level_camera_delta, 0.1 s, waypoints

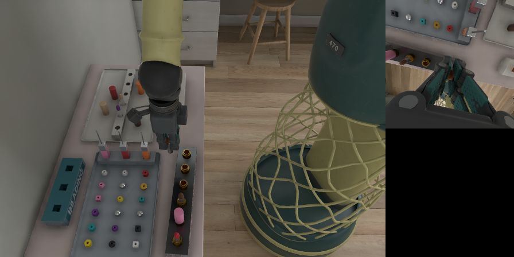R -64 647 455, 1 100 1, 8 -1 100, 7. Camera 796, 0 79 61, 100 0 0

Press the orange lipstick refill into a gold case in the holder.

R532526436500499500493
